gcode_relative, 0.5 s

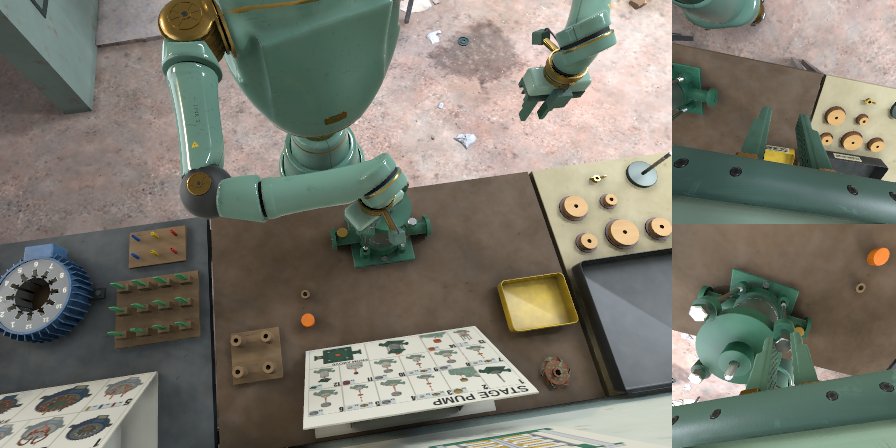R 450 -50 234, -1 -1 -100, 27 -96 1, 16. L 389 356 315, -1 0 -100, 30 95 0, 29. Base. Camera 727 -230 1078, -34 13 -93, 40 92 -2

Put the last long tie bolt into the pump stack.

T1 G91 G1 X0.5 Y-0.1 Z-17.5 A0.0 B0.0 C0.0 S0.0
